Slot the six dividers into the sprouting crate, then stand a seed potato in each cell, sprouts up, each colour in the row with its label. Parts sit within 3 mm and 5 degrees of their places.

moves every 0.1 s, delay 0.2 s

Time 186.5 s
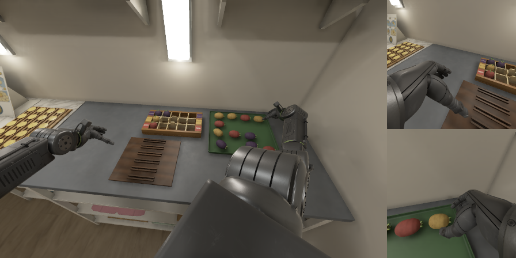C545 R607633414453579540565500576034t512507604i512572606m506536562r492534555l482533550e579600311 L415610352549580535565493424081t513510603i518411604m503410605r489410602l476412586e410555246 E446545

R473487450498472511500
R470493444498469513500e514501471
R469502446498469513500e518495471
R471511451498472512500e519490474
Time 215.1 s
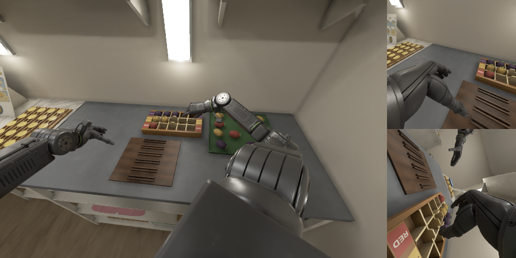C545 R507623396456583534411456491035t512507604i512572606m505536562r492533555l482533550e575596321 L415610352549579535565493424081t513510603i518411604m503410605r489410602l476412586e410555246 E446545

R582497472473531511500e536498441
R582499471473531511500e533493442
R582500471474531510500
R582501472474531510500e517496446
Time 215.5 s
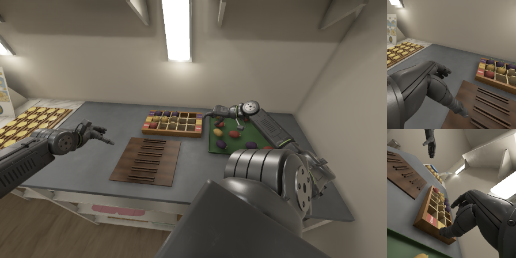C545 R530622388455586525420449532035t512507604i512572606m505536562r492533555l482533550e588596300 L415610353549579535565493424081t513510603i518411604m503410605r489410602l476412586e410555246 E446545

R582502472474531511500e507504450
R582504471474531511500e500509456
R582506470474531511500e497509462
R582507470473531511500e497505469
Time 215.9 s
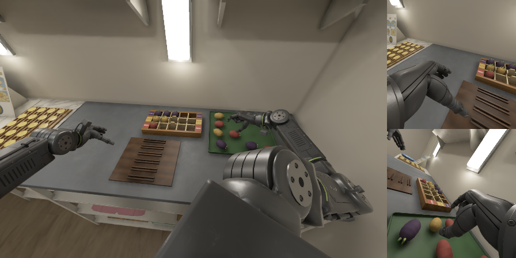C545 R557622379451586516445456571035t512507604i512572606m505536562r492533555l482533550e592596283 L415610353549580536565493424081t513510603i518411604m503410605r489410602l476412586e410555246 E446545

R582508470473531511500
R582509470473531510500e505492481
R579512470474530510500e506491487
R573517472476529509500
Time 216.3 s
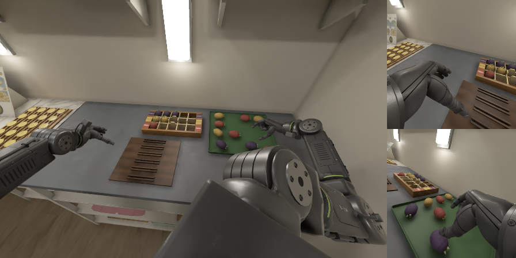C545 R584625369444583508479477595035t512507604i512572606m505536562r492533555l482533550e592596273 L415610353549580536565494424081t513510603i518411604m503410605r489410602l476412586e410555246 E446545

R552524479483521507500
R529529487489513504500
R512523493
R504513496
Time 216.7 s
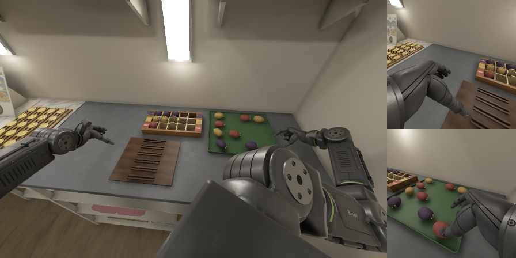C545 R602631362438579505506498600035t512507604i512572606m505536562r492533555l482533550e593594272 L415609353549580536565494424081t513510603i518411604m503410605r489410602l476412586e410555246 E446545

hold
hold
hold
hold
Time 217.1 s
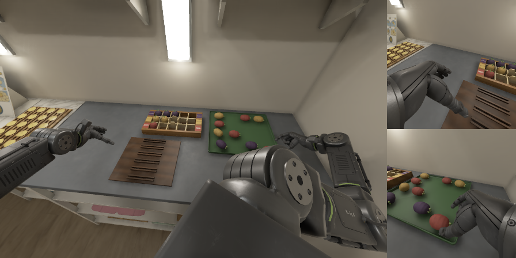C545 R604635361438579505508500600035t512507604i512572606m505536562r492533555l482533550e592595272 L415609353549580536565494424081t513510603i518411604m503410605r489410602l476412586e410555246 E446545

hold
hold
hold
R500500499
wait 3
R498506500
R495513500500499500500
R493521500
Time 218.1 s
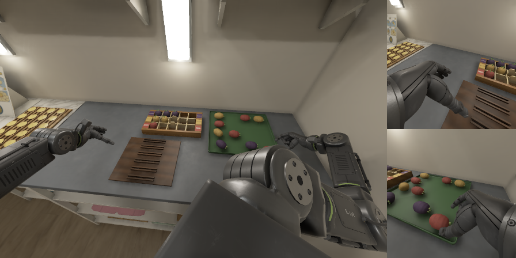C545 R603636361438579505508500600035t512507604i512572606m505536562r492533555l482533550e592595272 L415609353549580536565494424081t513510603i518411604m503410605r489410602l476412586e410555246 E446545

R492524500
R493522500
R494518499
R496510499
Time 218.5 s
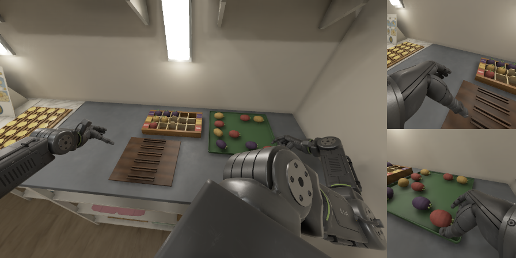C545 R601643361438578504507500600035t512507604i512572606m505536562r492533555l482533550e590599274 L415609353549580535565494424081t513510603i518411604m503410605r489410602l476412586e410555246 E446545

hold
hold
hold
Rt500503500i500498500
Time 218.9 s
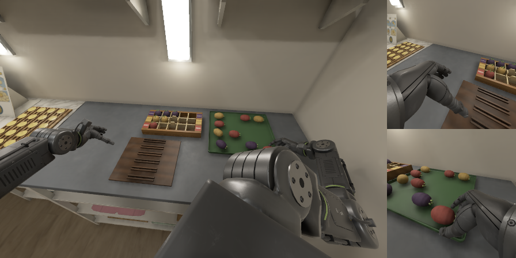C545 R600646362438579504507500600034t512507604i512572606m505536562r492533555l482533550e589600274 L415609353549580536565494424081t513510603i518411604m503410605r489410602l476412586e410555246 E446545

Rt500505500i500496500
Ri500496500
Rt500499500i500496500
Rt500499500i500495500
Ri500495500
Ri500495500
